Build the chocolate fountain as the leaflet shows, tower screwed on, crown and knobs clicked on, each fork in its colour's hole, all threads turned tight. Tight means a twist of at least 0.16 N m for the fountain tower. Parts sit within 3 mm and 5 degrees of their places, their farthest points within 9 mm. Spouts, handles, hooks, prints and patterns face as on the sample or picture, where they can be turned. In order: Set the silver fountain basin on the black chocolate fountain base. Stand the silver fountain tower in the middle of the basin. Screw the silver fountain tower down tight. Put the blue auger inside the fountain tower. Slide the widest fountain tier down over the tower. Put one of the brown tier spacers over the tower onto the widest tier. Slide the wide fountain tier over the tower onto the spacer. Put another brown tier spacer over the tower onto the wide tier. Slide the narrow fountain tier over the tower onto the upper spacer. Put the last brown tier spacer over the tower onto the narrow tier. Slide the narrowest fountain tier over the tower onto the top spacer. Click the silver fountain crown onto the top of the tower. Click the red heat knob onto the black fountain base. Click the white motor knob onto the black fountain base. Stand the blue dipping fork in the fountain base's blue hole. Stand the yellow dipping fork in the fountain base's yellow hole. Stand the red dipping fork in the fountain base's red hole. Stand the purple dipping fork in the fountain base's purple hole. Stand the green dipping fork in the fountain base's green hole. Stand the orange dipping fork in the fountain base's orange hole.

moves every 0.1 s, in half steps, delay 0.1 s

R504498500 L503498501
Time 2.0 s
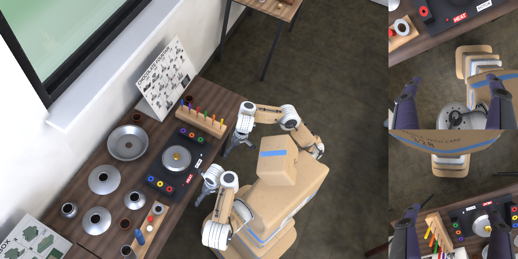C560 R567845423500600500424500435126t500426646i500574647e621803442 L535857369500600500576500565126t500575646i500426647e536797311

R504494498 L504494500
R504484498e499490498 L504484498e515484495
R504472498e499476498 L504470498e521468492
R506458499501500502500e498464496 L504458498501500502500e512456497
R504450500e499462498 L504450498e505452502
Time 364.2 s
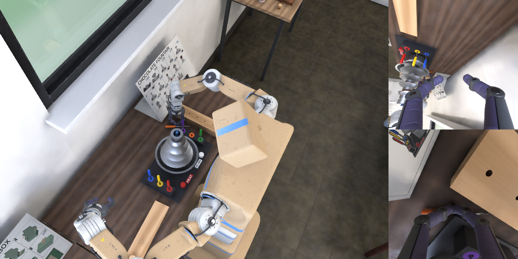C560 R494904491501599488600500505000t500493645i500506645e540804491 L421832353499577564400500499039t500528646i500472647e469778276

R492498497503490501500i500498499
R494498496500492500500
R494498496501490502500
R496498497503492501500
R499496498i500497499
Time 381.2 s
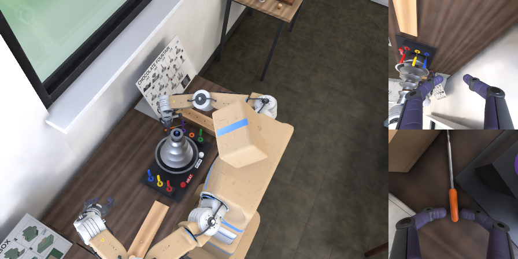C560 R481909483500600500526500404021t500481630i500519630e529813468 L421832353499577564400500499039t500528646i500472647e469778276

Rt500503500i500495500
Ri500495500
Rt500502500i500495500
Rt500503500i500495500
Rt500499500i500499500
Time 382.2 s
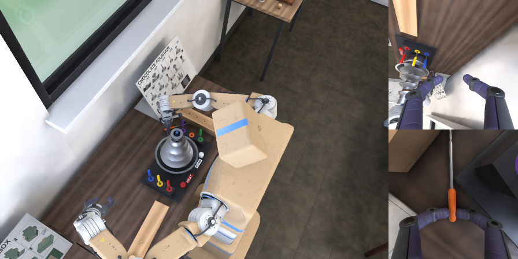C560 R481909483500600500526500404008t500486629i500511630e529813468 L421832353499577564400500499039t500528646i500472647e469778276

hold
Ri500495498
hold
hold
hold
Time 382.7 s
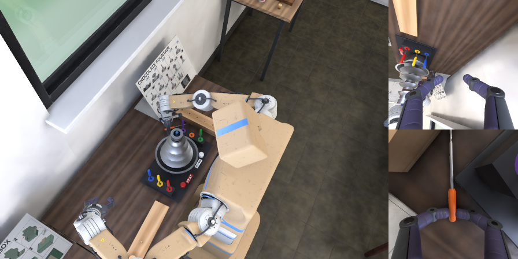C560 R481909483500600500526500404008t500486629i500511630e529813468 L421832353499577564400500499039t500528646i500472647e469778276

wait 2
R505494497
R503494496500498500500
R498494496500496500500
R493494495501494502500
R488494493501492502500
R490496494500492500500
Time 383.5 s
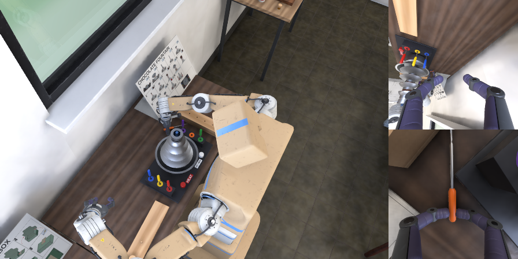C560 R480909482500600500528500404008t500486629i500511630e528814465 L421832353499577564400500499039t500528646i500472647e469778276

R494496492500494500500
R497496493500496500500
R500496496
R505496497499498503500
hold
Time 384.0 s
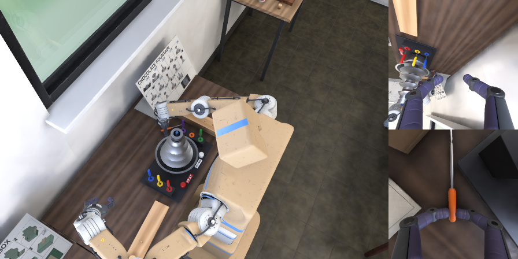C560 R477908480501600500533500406008t500486629i500511630e527815461 L421832353499577564400500499039t500528646i500472647e469778276

hold
hold
Rt500503499i500496498
R506496499t500501500i500499500
Rt500499500i500501500
Rt500497500i500503500
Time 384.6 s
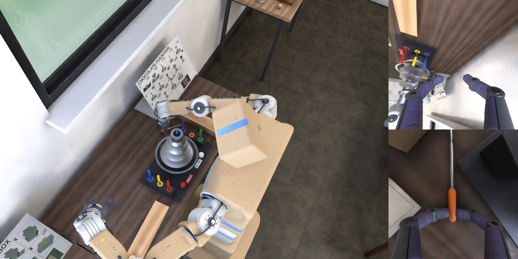C560 R477908480499600500534500406008t500486630i500511630e527815462 L421832353499577564400500499039t500528646i500472647e469778276

Rt500495500i500504500
hold
Rt500499500i500504500
hold
hold
hold
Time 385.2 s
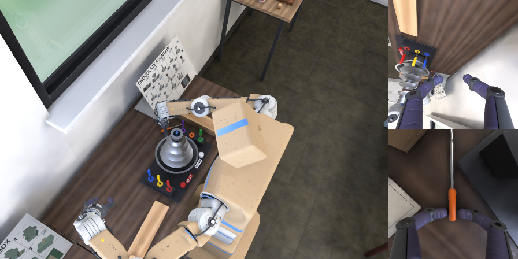C560 R477909480499600500534500406019t500482630i500517630e527815462 L421832353499577564400500499039t500528646i500472647e469778276

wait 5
R509494500500502500500
R512494503
R517494507500506500500
R522494509500508500500e502488523
R525494510500508500500e504486531
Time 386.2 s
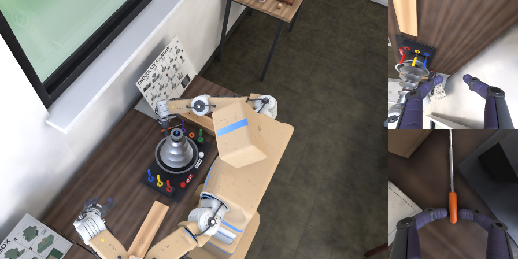C560 R478908481500600500532500405019t500482630i500518630e527814463 L421832353499577564400500499039t500528646i500472647e469778276

R525494510499508498500e505488529
R521496508499506498500e505494520
R518494505502504499500e504496513
hold
R509496500
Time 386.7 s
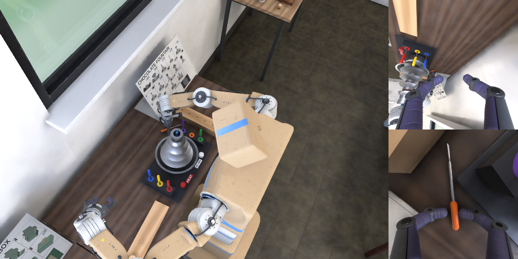C560 R482908483500600500526500403019t500482630i500518630e529811471 L421832353499577564400500499039t500528646i500472647e469778276

hold
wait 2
R506498499
R506500499
R506502499
R507504501
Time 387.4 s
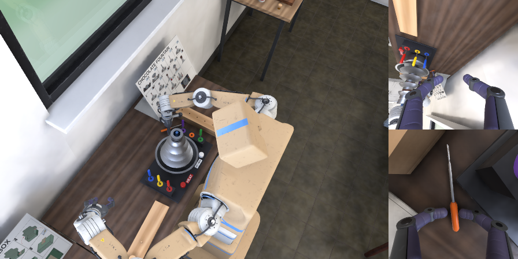C560 R482908483501600500526500403019t500482630i500518630e529811470 L421832353499577564400500499039t500528646i500472647e469778276

R507504501
R506496499
Rt500499501i500501501
hold
hold
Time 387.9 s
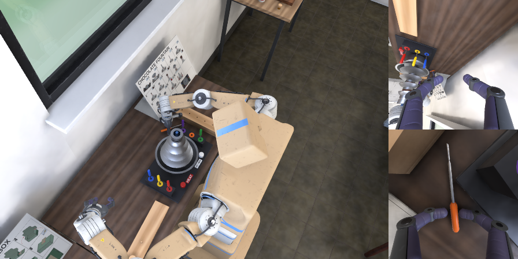C560 R482909483501600500526500403019t500482630i500518630e529812469 L421832353500577564400500499039t500528646i500472647e469778276

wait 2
Rt500505500i500496500
hold
Ri500495500
Rt500503500i500495500
Rt500503500i500495500
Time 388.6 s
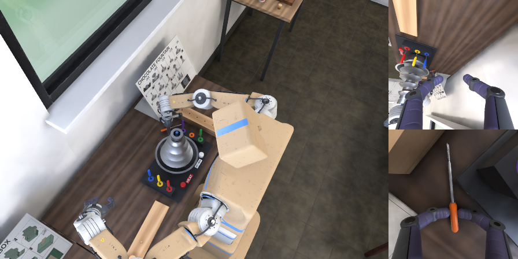C560 R482909483501600500526500403011t500486630i500514630e529812470 L421832353499577564400500499039t500528646i500472647e469778276

Rt500499500i500499500
R507498501t500500499i500497498
Rt500502497i500494496
Rt500504497i500493496
Rt500505498i500493497
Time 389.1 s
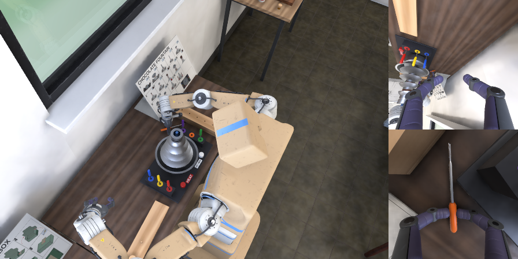C560 R482909484501600500526500403008t500486629i500512629e529812470 L421832353499577564400500499039t500528646i500472647e469778276

hold
hold
R508498498
hold
hold
R506498499
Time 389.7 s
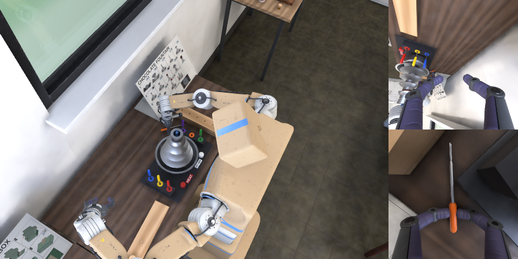C560 R482909484501600500526500403007t500487629i500512630e529812470 L421832353499577564400500499039t500528646i500472647e469778276

hold
hold
R506494499
R506490499
R506484499
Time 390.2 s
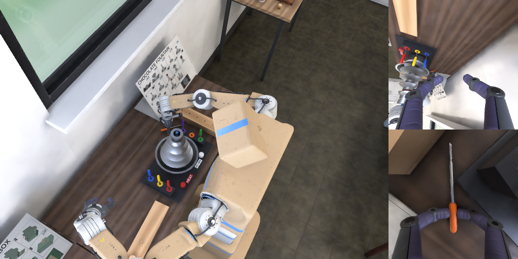C560 R482909483501600500526500403008t500487629i500512630e529812470 L421832353499577564400500499039t500528646i500472647e469778276

R506478499
R506472499
R507468501
R506460499
R506454499
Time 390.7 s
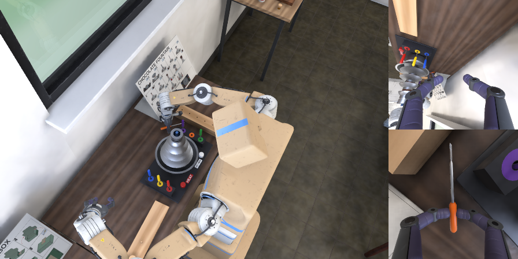C560 R482905484500600501526500403008t500487629i500512630e529807474 L421832353499577564400500499039t500528646i500472647e469778276

R506452499
R507452501
R506452499
R506454499
R504460500
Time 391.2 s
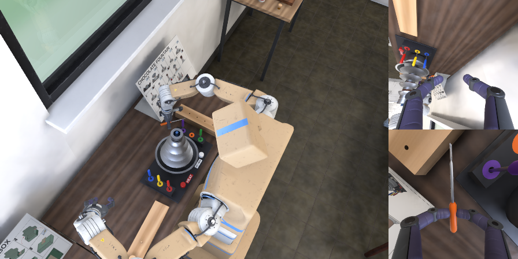C560 R482892483500600501526500403008t500487629i500512630e531799481 L421832353500577564400500499039t500528646i500472647e469778276

R507472501
R504484500
hold
R504496500
hold
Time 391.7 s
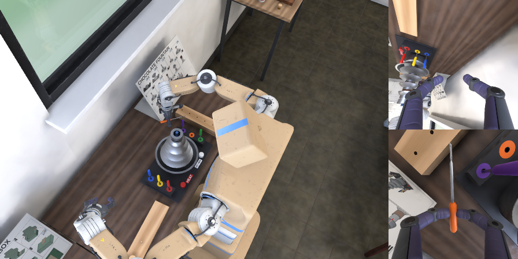C560 R482887483500600500526500403008t500487629i500512630e532795482 L421832353499577564400500499039t500528646i500472647e469778276

hold
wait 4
R503498501
hold
hold
R504498498
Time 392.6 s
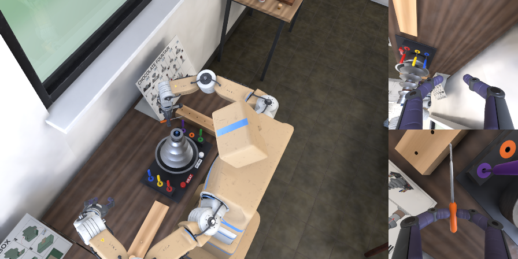C560 R482887484501600500526500403008t500487629i500512630e531795482 L421832353499577564400500499039t500528646i500472647e469778276

hold
L504496505t500498499i500503499
R503488496499498507500 L513496523501500497500t500495499i500508498
R501478493502496517500 L523496544502498495500t500499500i500502500
R498466492501494526500 L535494572502496490500
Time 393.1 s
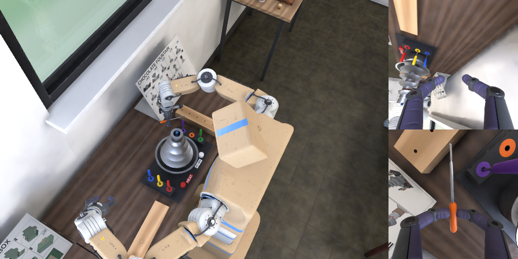C560 R482886483499600500526500404008t500487629i500512630e532794484 L422832355500576564400501499034t500526646i500475646e468778277

R496456487501490535500 L542492593501496488500
R494452483500490538500 L547492602503496488500
R491452482500490538500 L547494604503496488500i500499500
R491454482502490537500 L546496600505494487500e470490559
R491452482503488539500 L547494602504494485500
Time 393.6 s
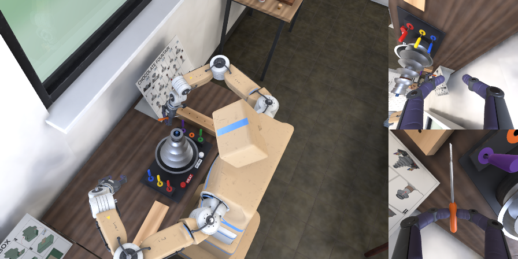C560 R478875479467594501532512406008t500487629i500512630e546790499 L433831380506575566401513495035t500526646i500475647e462776286

R494452483501488539500 L547492604505496487500
R493452486500488538500 L548494605503496488500
R492454484502490537500 L547494604503494488500
R492456484503490539500 L547494602505494487500
R491454482501488539500e548518521 L547494602505496487500
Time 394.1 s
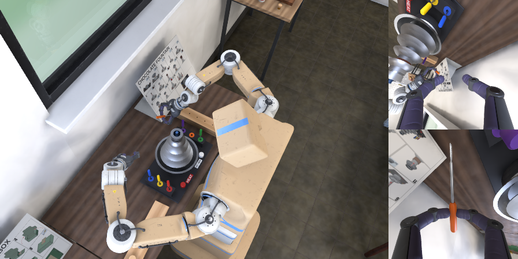C560 R475862475438578499535527410008t500487629i500512630e559790508 L445831407512573568404525491035t500526646i500474647e455775304

R490454483500488538500e545520520 L546494600505496487500
R490454483501488539500e543524515 L547492602505496487500
R491456482503490539500e540532514 L547496602502494486500
R493458486503490534500 L547492602503494488500
R494466487500492529500 L545496598503494488500
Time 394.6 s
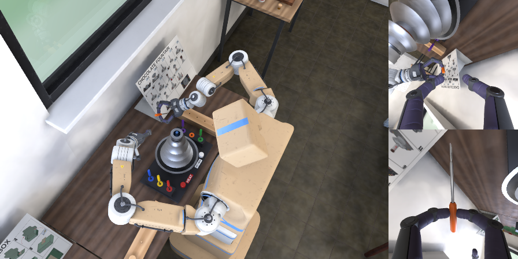C560 R471851471416554494532540414008t500487629i500512630e570796513 L457830434519569570408538488035t500526646i500474647e453776327

R493474490500494522500 L541494589503496488500e516508583
R497482493501496515500 L535494572504496489500e519504571
L524496550
L515498526503498496500
L507496510
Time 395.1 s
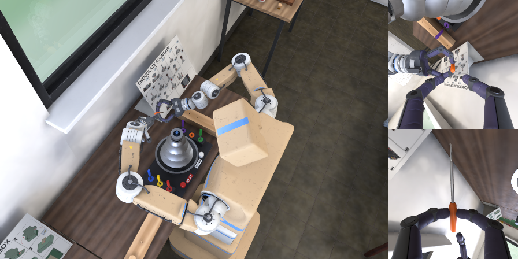C560 R470846470410542491530545416008t500487629i500512630e575801513 L466829453523566571412545486035t500526646i500474647e457778347

hold
hold
hold
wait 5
R497496495 L501498493
R497496493 L500498491
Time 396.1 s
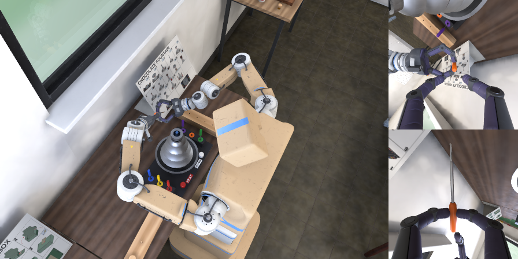C560 R470846469410542491530545416008t500487629i500512630e575801513 L467829455523566572413546486035t500526646i500474647e458778348

hold
hold
hold
L502502504t500495500i500505500
L503508507
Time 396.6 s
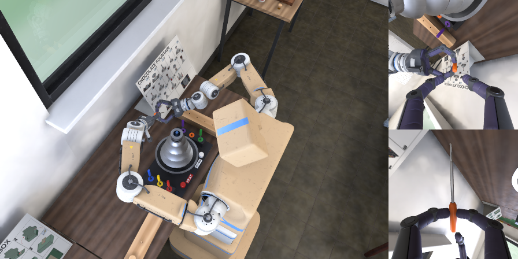C560 R469846469410542491530545416008t500487629i500512630e574801513 L466829454523566572413546486035t500526646i500474647e457778347

L504516513499500503500t500499500i500502500
L507520519497498504500t500496499i500507498
L508522521t500499500i500501500
L508522521
L506518517
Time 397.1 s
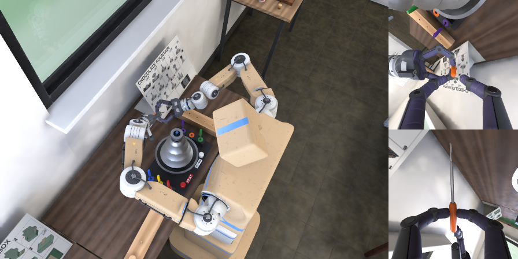C560 R469846469410542491530545416008t500487629i500512630e574801513 L467834459521567571412545484023t500521646i500481646e459780353

L504514513
L506512513
L506512513
L505510511
L505506506
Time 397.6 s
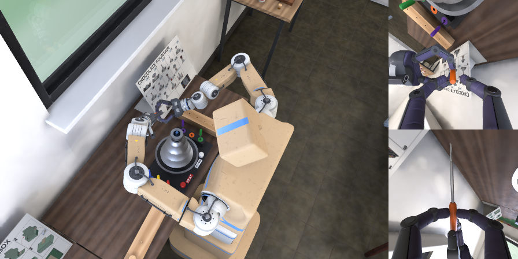C560 R469846469410542491530545416008t500487629i500512630e574801513 L469839464522567571412545484025t500521646i500480647e461783358

L503502501
hold
hold
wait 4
L501496493
L502496490
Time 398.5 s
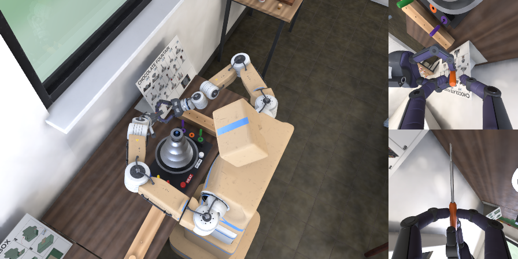C560 R469846469410542491530545416008t500487629i500512630e574801513 L469840465521567571412545484025t500521646i500480647e462784359

hold
hold
hold
Lt500495500i500505500
hold
Lt500495500i500506500
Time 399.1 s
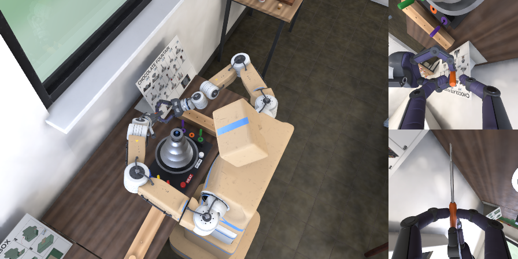C560 R469846469410542491530545416008t500487629i500512630e574801513 L469840464521567571412545484021t500519646i500482647e462784358

Lt500495500i500506500
Lt500495500i500506500
Lt500495500i500506500
Lt500499500i500503499
Lt500496498i500508496
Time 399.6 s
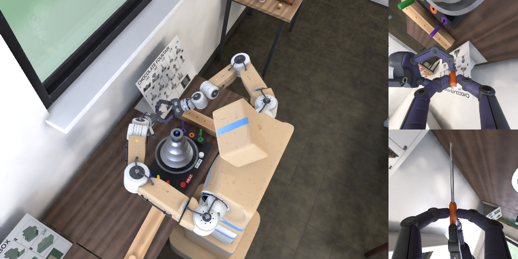C560 R469846469410542491530545416008t500487629i500512630e574801513 L469840464521567571412545484010t500513646i500487648e462784358

Lt500495497i500509495
Lt500493497i500510496
Li500509497
hold
Lt500494498
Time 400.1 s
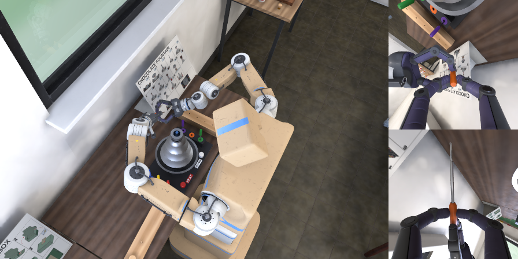C560 R469846469410542491530545416008t500487629i500512630e574801513 L469840464521567571412545484008t500513646i500488647e462784358

hold
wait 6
Rt500502499i500496499
Rt500501500i500499500
Rt500498500i500502500
Rt500496500i500504500
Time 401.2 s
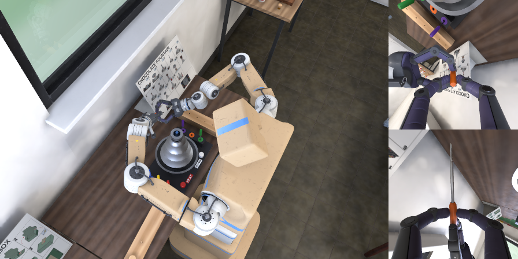C560 R469846469410542491530545416009t500487630i500512631e574801513 L469840464521567571412545484008t500512646i500488647e462784358

Rt500489500i500511500
Rt500486500i500515500
Ri500512500
Rt500495500
Rt500499501i500502500
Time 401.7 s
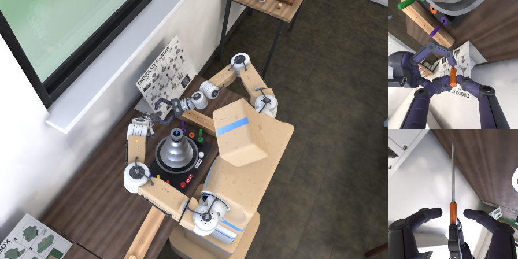C560 R469846469410542491530545416038t500472630i500527631e574801513 L469840464521567571412545484008t500512646i500488647e462784358

hold
hold
hold
Rt500500499
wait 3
R508494498
R520490499
R538480502
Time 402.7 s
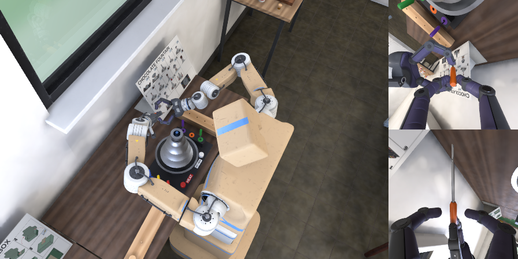C560 R470846469410542491530545416039t500472630i500528631e575801513 L469840464521567571412545484008t500512646i500488647e462784358

R558470505499500498500
R571464519496498491500 L500496491496500502500
R577466541490496478500 L497496479489496505500
R573470565488494470500 L491496467481494507500
R566476582487494468500 L485498454473492509500
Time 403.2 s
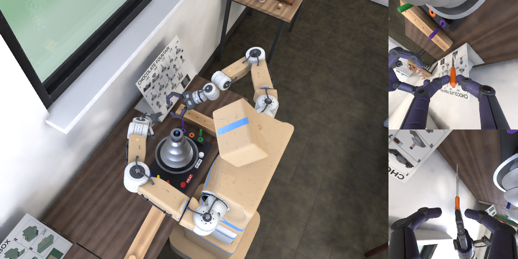C560 R486839475414549487535538414039t500472630i500528631e590793517 L468840462519571568411542481008t500512646i500488647e462782358

R560480593484494468500 L483498446468490511500
R555484596484494468500 L482498444466488512500
R554482598486494467500 L481496442464488513500
R555482596487494468500 L481498442463488511500
R550482587486494471500e489474501 L482498444465490510500
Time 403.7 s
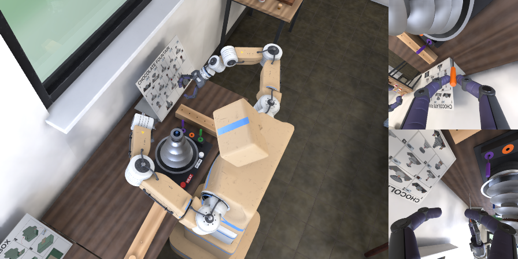C560 R502835499431568475547516413039t500472630i500528631e606786516 L463840448505588547411525463008t500512646i500488647e465772360

R546482578488496475500 L479498443464488513500
R535484559492498479500 L483498446466490512500
R523490538496498487500 L486498451471490509500
R510494517497498493500 L491498462478492506500
R504496505 L494498474485496505500
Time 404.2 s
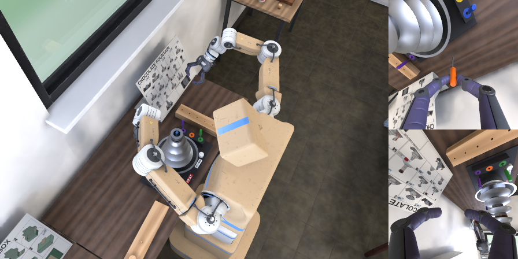C560 R511833515443576467551501414039t500471630i500528631e603781516 L457841435494598520413505450008t500512646i500488647e473765367

L499498485491498504500
L500498491
hold
hold
hold
hold
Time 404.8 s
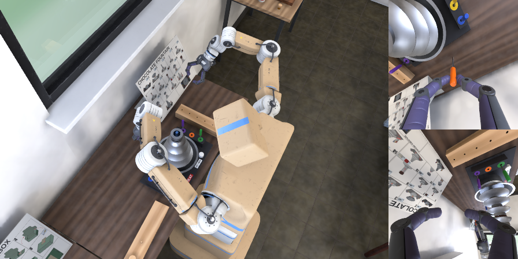C560 R512833515444576467551500414039t500471630i500528631e602781516 L456841433491598515414500449008t500512646i500488647e476764370

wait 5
L504498494
hold
L502498495
hold
L502496495
L506480490500496500500
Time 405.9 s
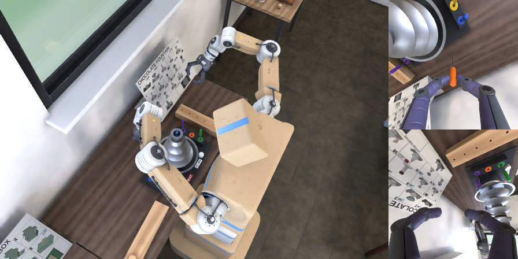C560 R512833516444576467551500414039t500471630i500528631e602781516 L457841433491598515414500449008t500512646i500488647e476764369

L507460483500490500500e510470493
L512436474500484500500e516448481
R503496496 L515422466500482500500e520438477
L517412461500480500500e525436474
L516414464499480498500e533438477
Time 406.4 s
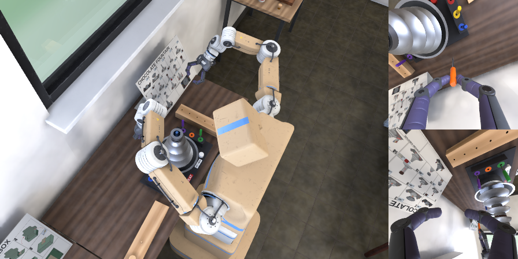C560 R512833516444576467551500414039t500471630i500528631e602781516 L459827428489598514420500440008t500512646i500488647e478754365

L513422467499480498500e534448484
L513434472499484498500e534456488
L510454480500490500500e526472494
L506472486500494500500
L503486492
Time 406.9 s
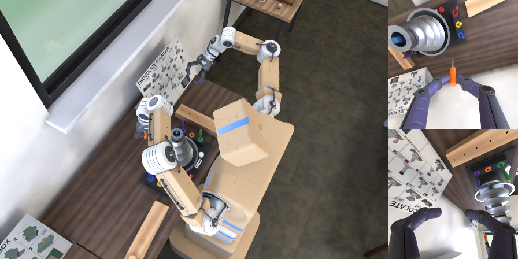C560 R512833516444576467551500414039t500471630i500528631e602781516 L462811422488598512429500429008t500512646i500488647e485741358

hold
hold
hold
L502498495
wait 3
B500498500
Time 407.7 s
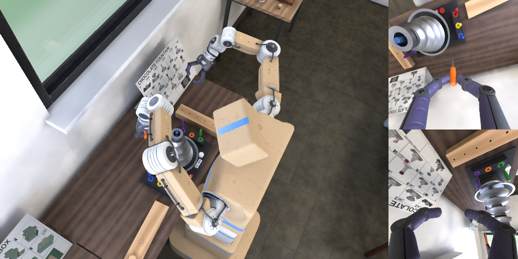C560 R512833516444576467551500414039t500471630i500528631e602781516 L462810421488599512430500429008t500512646i500488647e485740358

B498492500
B496484500
B495475500
B494466500
B492459500
